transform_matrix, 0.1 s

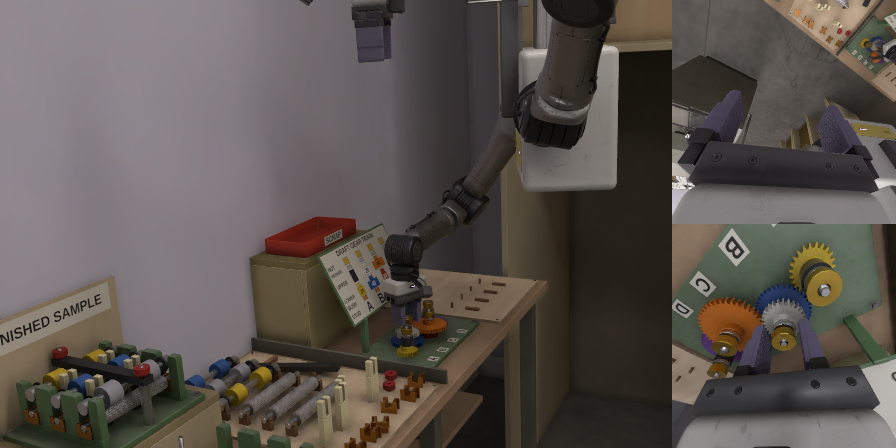R 358 -107 76, 1 0 -100, 71 70 1, 36. L 327 461 729, 0 0 -100, 0 -100 0, 94. Base. Camera 173 1678 756, 18 -95 -23, -98 -17 -7
right matrix: -0.704 0.710 0.007 0.358 0.710 0.704 0.004 -0.107 -0.002 0.007 -1.000 0.076; gripper: 0.036
left matrix: 1.000 0.000 0.000 0.327 0.000 -1.000 -0.001 0.461 0.000 0.001 -1.000 0.729; gripper: 0.094
base: 0.000 0.000 0.000

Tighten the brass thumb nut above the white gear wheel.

right matrix: -0.703 0.711 0.007 0.358 0.711 0.703 0.004 -0.107 -0.002 0.007 -1.000 0.076; gripper: 0.000
left matrix: 1.000 0.001 0.000 0.327 0.001 -1.000 -0.001 0.461 0.000 0.001 -1.000 0.729
